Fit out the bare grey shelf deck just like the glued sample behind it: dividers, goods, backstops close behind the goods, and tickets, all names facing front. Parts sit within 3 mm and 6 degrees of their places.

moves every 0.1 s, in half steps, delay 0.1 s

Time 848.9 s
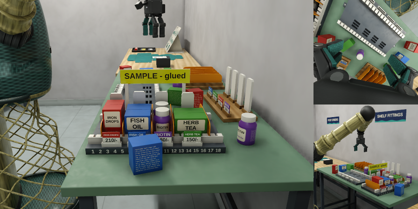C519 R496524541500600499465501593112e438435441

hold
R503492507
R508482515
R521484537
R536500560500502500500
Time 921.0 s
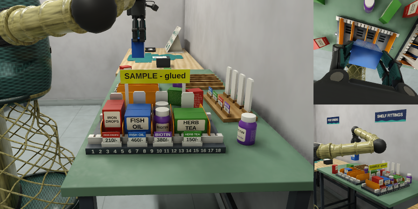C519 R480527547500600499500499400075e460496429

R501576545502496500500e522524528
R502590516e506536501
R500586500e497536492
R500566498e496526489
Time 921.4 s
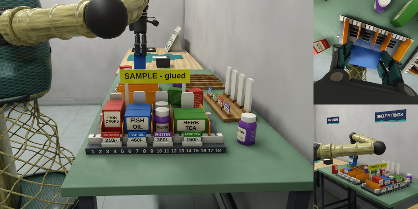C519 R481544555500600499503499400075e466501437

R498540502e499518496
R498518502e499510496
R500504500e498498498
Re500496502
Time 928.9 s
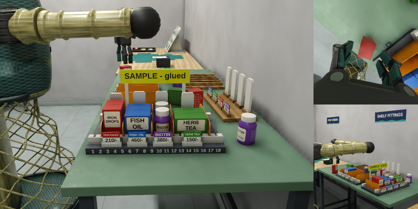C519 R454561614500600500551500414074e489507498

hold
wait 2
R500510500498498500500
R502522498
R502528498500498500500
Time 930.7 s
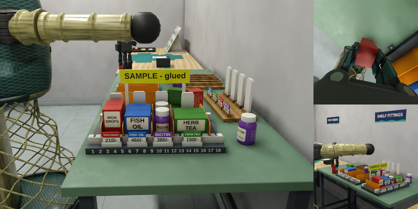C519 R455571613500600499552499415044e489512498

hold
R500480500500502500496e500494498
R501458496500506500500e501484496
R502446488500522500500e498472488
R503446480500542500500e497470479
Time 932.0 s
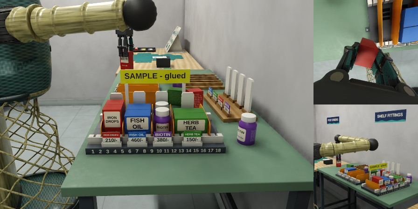C519 R459548597500600499453500412044e485498480

R514472445500578500500e478478440
R514476445500578500500e478484444
R512480447498574502500e478486442
R512488449498568502500e478490444
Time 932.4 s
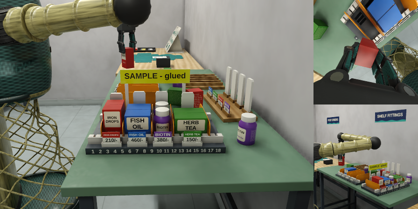C519 R462542585500600500411500453044e480494466

R513500453500554500500e477498448
R510514459500538500500e480508455
R506530475498520500500e490516470
R501538490e498516488
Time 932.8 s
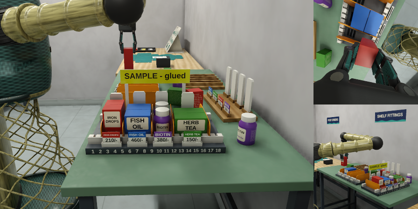C519 R464542574500600500400500493044e476494455

R500528500e502512500
R500510502500500500500
R500502500
hold
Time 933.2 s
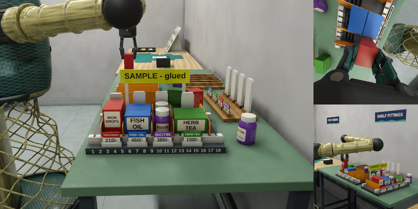C519 R464548573500600499400500496044e475496453

hold
hold
R500508500500502498500
R502520500502502498500
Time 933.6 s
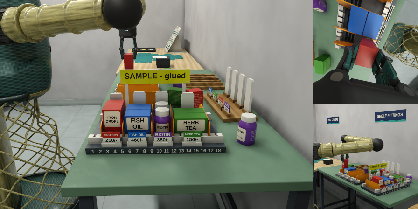C519 R464548573500600499400500496044e475497453

R502538500
R500550500e501528494
R496556499e502534500
R496554501
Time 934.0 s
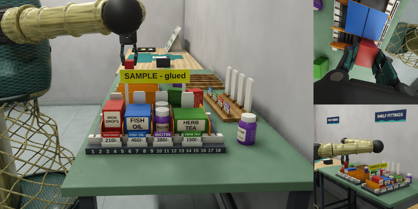C519 R465558573500600500400500497044e475500452

R492544501
R490534501
R492518501
hold
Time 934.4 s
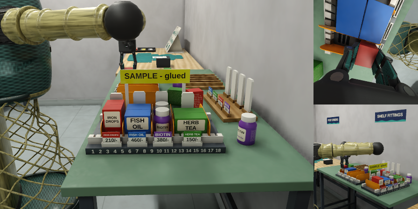C519 R463567573500600500400501497044e476505453

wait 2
R500500500
R500500502500500502510
R500498502500500500508
R498498502500500500500
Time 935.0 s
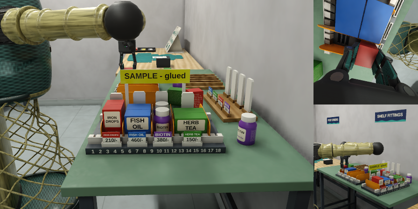C519 R463567573500600500400500497045e476505453

hold
R500500500
hold
hold
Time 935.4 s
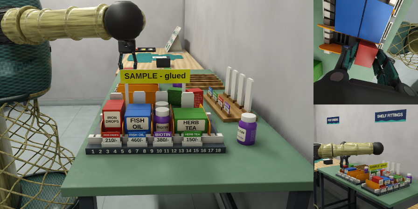C519 R463566573500600500400500496052e476505453

hold
R500478502
R500456500e498484498
R507446491e493484491
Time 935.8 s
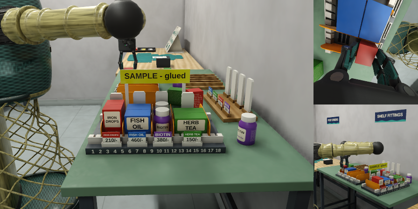C519 R463563573500600500400500497052e476504453

R520450477
R543462452500498500500
R563476426500496500500e458502429
R578490410500494500500e449510420
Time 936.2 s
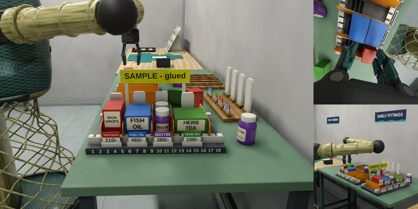C519 R470554565500600501400500496052e472500446

R585500405498492500508e447510419
R585502403498490500500e448510430
R583500405498490500517e451514436
R585500403498492498500e454512445
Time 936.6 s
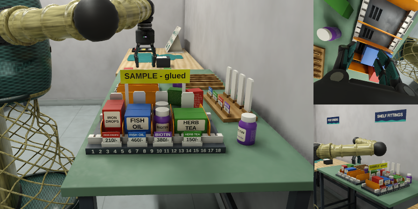C519 R488553545499600500401499489064e461502429

R587500402498492498510e455506449
R585500403498490498500e460504458
R585500405498490498504e465504464
R585500405498492498500e472510472
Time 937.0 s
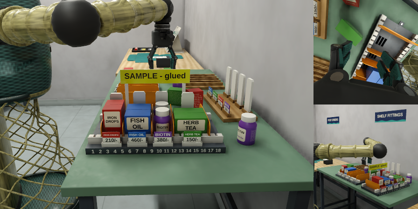C519 R507553523499600500402500482081e451504418

R587500404498492498500
R585502405498492498500
R582506409498492498500
R570512423
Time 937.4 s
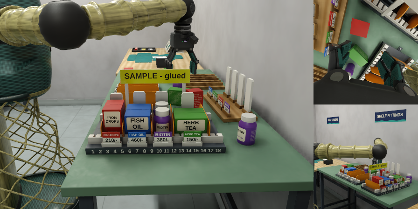C519 R525554502500600500403500476083e445505413

R557520440498498498500e495510495
R534530465
R514536486
R504522501
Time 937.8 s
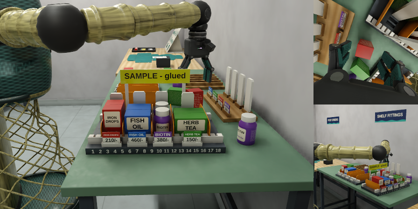C519 R536559490500600500403500474083e444507412

R499508504
hold
R498500502500500500500
hold
